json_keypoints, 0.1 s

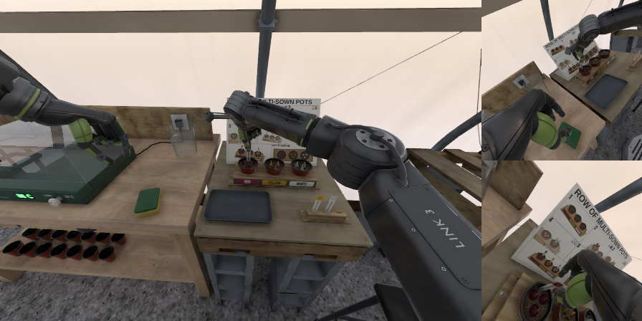R 657 5 141, 7 -17 -98, 99 -11 9, 12, tips 15 27 124, 15 66 125, 6 43 70, -10 40 61, -22 40 55. L 403 307 252, -10 -24 -96, -94 34 1, 12, tips 15 -28 124, 15 -66 125, 6 -43 75, -10 -40 66, -21 -39 60. Base. Camera 112 6 460, 81 4 -59, 6 -100 0
{"right": {"points": [649.3, 25.1, 258.9, 641.1, 6.7, 139.5, 673.3, 3.0, 142.3], "thumb": [15.2, 27.2, 124.4], "index": [15.4, 65.9, 125.4], "middle": [6.5, 43.4, 69.7], "ring": [-9.8, 40.4, 60.7], "little": [-21.8, 39.9, 54.8]}, "left": {"points": [414.8, 336.5, 368.2, 388.1, 312.8, 252.6, 418.0, 301.8, 252.3], "thumb": [14.8, -27.7, 123.9], "index": [15.3, -65.9, 125.3], "middle": [6.0, -43.2, 74.6], "ring": [-10.1, -40.0, 65.9], "little": [-21.3, -38.8, 59.8]}, "base": [0.0, 0.0, 0.000]}

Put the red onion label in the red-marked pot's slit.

{"right": {"points": [649.2, 25.1, 258.9, 642.7, 6.5, 139.6, 671.6, 3.2, 142.1], "thumb": [15.2, 30.1, 124.5], "index": [15.1, 63.7, 125.7], "middle": [6.5, 43.4, 71.7], "ring": [-9.8, 41.4, 64.7], "little": [-21.0, 38.9, 58.1]}, "left": {"points": [414.7, 336.3, 368.3, 387.9, 312.6, 252.7, 417.9, 301.7, 252.4], "thumb": [15.1, -27.5, 124.0], "index": [14.6, -65.4, 125.6], "ring": [-9.9, -39.9, 65.8], "little": [-20.6, -39.1, 59.4]}, "base": [-0.1, 0.2, 0.000]}
